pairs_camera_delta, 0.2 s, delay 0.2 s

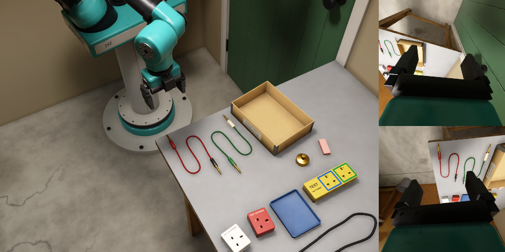R -70 -90 1110, 8 63 77, 84 -47 29, 94. L 237 -476 1233, 5 60 80, 81 -49 31, 94. Camera 1051, -5 -59 -80

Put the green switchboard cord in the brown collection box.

R: position x=+82 y=+16 z=+44 rotation rx=-3.0 ry=+3.0 rz=+1.0 | L: position x=+0 y=+0 z=+0
